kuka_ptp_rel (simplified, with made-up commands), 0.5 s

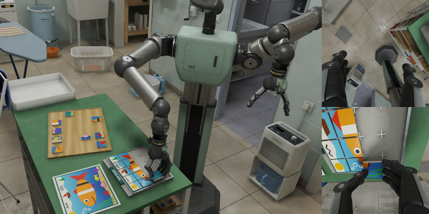R joints 90 21 -106 77 -69 -1 13, 619 -112 58, 11 3 -99, -69 72 -5, 32, tips 0 -26 145, 23 24 146, 0 24 147, -23 24 146. L joints -20 139 37 113 -74 44 -126, 454 306 382, 0 0 -100, 0 -100 0, 126, tips 0 76 145, 23 -74 147, 0 -74 147, -23 -74 147. Torso joints 819. Base. Camera 1637 46 1003, -85 -14 -51, -20 98 7

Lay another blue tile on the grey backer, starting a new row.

R: PTP_REL {A1 -0.70, A2 -0.22, A3 -0.48, A4 -0.66, A5 0.84, A6 -0.28, A7 -0.39}
R: GRIP(17.6)
L: PTP_REL {A1 -0.68, A2 -0.64, A3 0.00, A4 0.87, A5 0.71, A6 -1.13, A7 0.88}
SET_torso({t1 8.5})
